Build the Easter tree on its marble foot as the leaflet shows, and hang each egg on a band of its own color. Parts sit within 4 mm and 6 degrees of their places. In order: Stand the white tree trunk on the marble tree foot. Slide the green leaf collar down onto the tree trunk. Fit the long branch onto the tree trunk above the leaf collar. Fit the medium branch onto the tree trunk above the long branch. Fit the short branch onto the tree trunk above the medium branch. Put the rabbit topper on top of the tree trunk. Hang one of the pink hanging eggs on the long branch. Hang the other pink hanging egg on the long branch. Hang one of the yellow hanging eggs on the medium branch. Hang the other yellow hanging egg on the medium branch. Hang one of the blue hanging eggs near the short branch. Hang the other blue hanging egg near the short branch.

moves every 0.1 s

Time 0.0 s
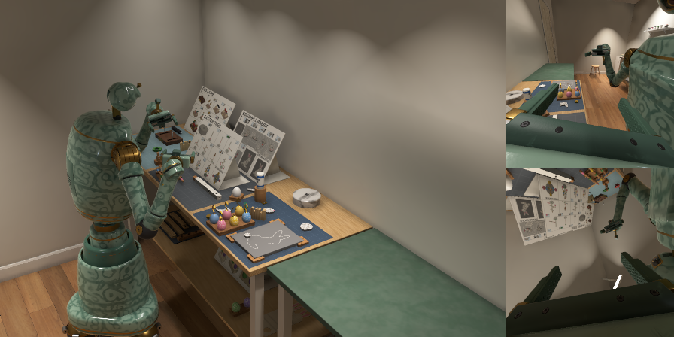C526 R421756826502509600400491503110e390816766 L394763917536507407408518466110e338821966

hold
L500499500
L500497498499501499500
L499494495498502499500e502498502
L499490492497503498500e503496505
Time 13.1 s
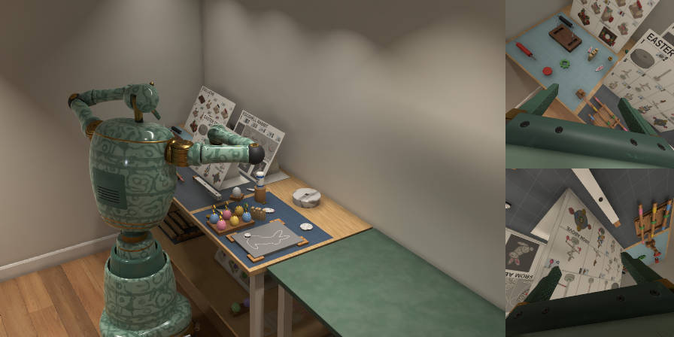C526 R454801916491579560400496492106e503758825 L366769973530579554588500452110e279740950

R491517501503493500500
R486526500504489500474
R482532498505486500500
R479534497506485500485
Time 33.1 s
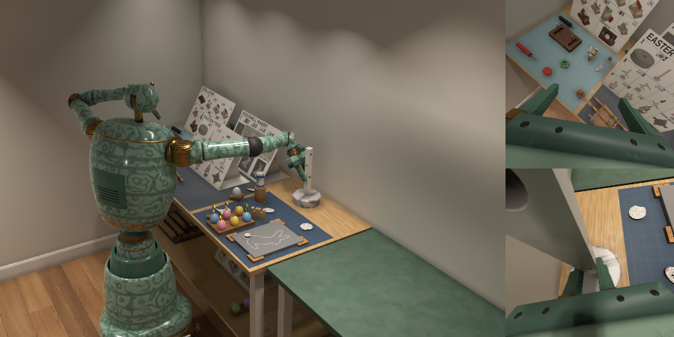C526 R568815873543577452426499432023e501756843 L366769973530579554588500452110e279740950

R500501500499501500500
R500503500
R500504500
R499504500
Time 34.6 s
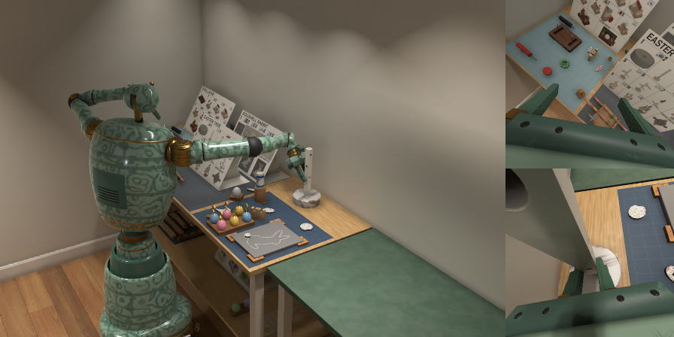C526 R568816874542576451426498433023e501757844 L366769973530579554588500452110e279740950

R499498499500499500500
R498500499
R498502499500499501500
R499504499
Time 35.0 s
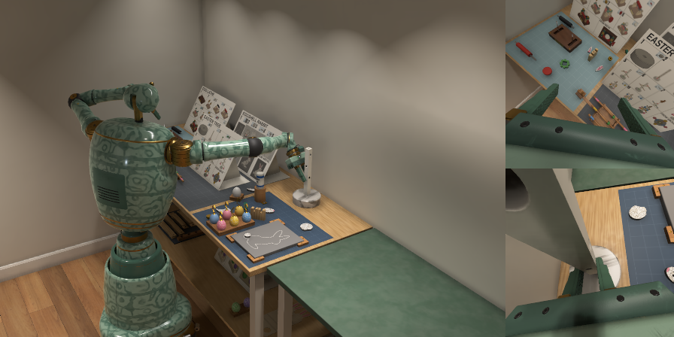C526 R567816874543576452427499432023e501757843 L366769973530579554588500452110e279740950

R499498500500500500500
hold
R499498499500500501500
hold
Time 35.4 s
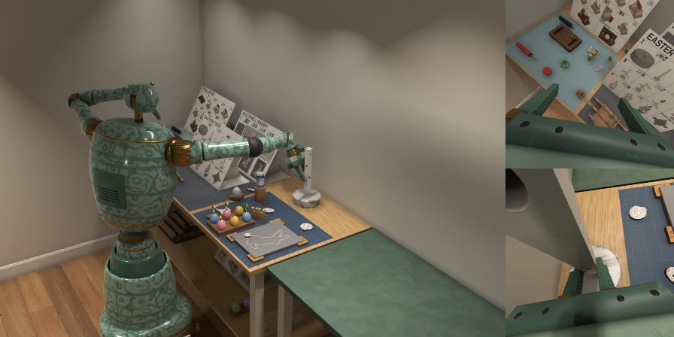C526 R567816874544576452427499432023e501757843 L366769973530579554588500452110e279740950

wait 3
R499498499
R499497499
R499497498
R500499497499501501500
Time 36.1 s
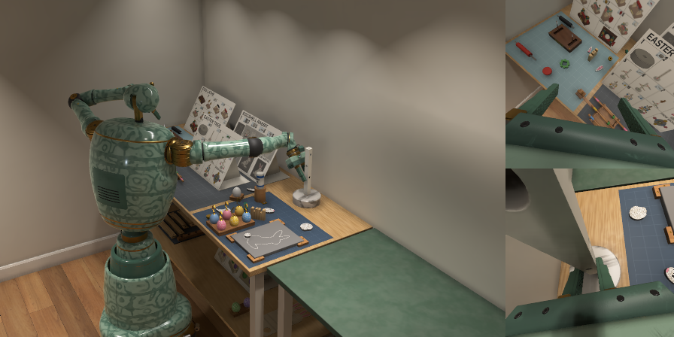C526 R567815873543576452427499432023e501757842 L366769973530579554588500452110e279740950

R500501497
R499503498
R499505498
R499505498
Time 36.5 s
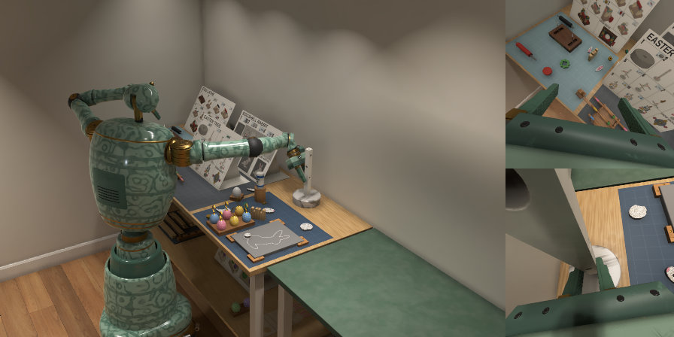C526 R568816873543576452426499432023e501757843 L366769973530579554588500452110e279740950

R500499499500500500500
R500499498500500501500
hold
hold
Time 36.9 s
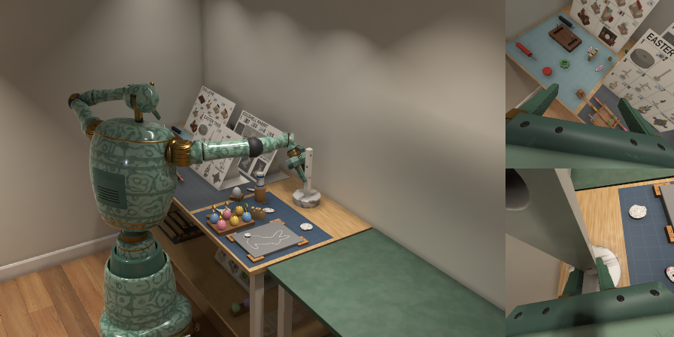C526 R568816873543577452426499432023e501757843 L366769973530579554588500452110e279740950

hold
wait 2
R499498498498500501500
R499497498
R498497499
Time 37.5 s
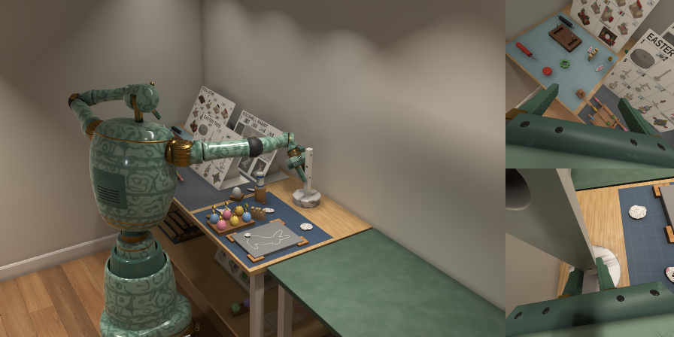C526 R568816873542577452427498432023e501757843 L366769973530579554588500452110e279740950

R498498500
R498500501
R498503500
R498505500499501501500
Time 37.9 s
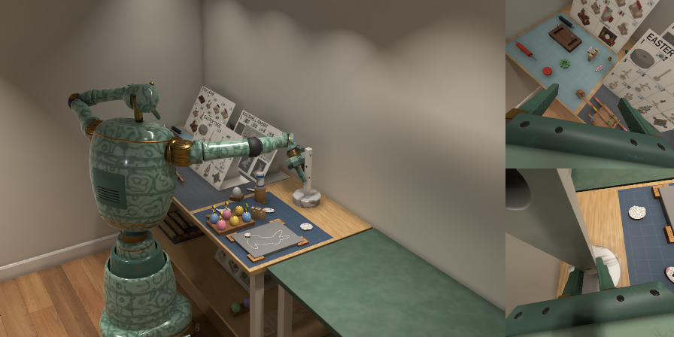C526 R567816874543576451426498432023e501758844 L366769973530579554588500452110e279740950

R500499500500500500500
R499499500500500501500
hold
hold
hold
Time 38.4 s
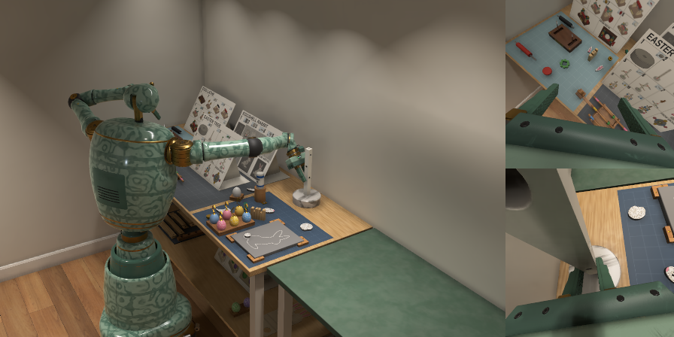C526 R567816874543576451426498433023e501758845 L366769973530579554588500452110e279740950

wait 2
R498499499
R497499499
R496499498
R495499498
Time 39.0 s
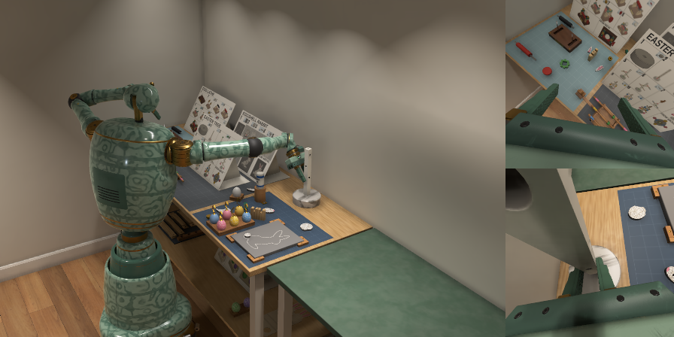C526 R567816874544575451426499433024e501757844 L366769973530579554588500452110e279740950

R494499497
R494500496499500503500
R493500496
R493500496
